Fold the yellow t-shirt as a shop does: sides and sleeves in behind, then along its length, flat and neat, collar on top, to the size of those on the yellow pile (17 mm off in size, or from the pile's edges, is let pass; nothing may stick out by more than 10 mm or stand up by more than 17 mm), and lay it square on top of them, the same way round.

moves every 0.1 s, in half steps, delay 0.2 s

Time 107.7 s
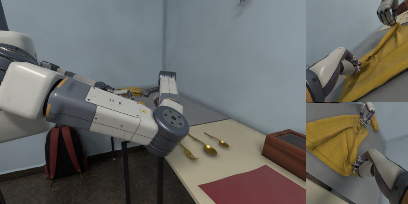C518 R514581437530595511456503589000t518539626i525553626m509552628r487547622l472549609e508552332 L466586492557582505418557492000t515461625i523449626m504449626r487453622l473451609e342531489

R477496490509504482500
R477500490509504482500
R476504492509506482500
R477506490509506482500
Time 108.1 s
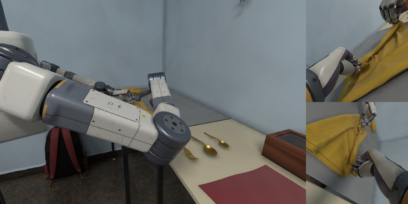C518 R509580435542589516459503591000t518539626i524552626m509552628r487547622l472549609e508554327 L466586492557582505418557492000t515461625i523449626m504449626r487453622l473451609e342531489

R477508490509504482500
R479510492509504482500
R478512493510506483500
R480512493510506483500
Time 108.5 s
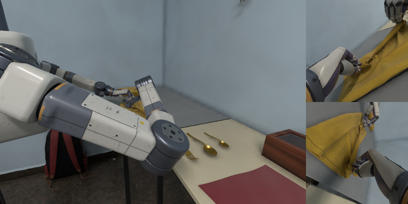C518 R505582433554581520463502593000t518539626i524552626m509552628r487547622l472549609e506559324 L466586492557582505418557492000t515461625i523449626m504449626r487453622l473451609e342531489

R482514494509504482500
R485516494509504482500
R486516495509504484500
R490516497508504486500
